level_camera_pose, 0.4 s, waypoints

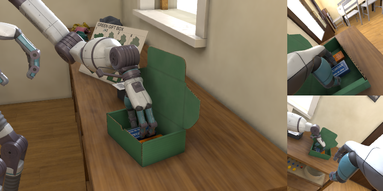R -315 235 719, 23 97 5, 95 -24 20, 48, tips 22 24 153, 29 92 155, 5 92 154. L -18 498 919, 4 100 1, -51 1 86, 49, tips 21 -23 153, 29 -90 154, 6 -94 155. Base. Camera 535, 0 38 93, 100 1 0
R421559430523597505595476520048t500500500i500500500m500500500 L495625480504600501449501586049t500500500i500500500m500500500 B500500500

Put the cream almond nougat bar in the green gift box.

Rt500501499 L496625480504600501449501586058t500504500i501493501m500496500
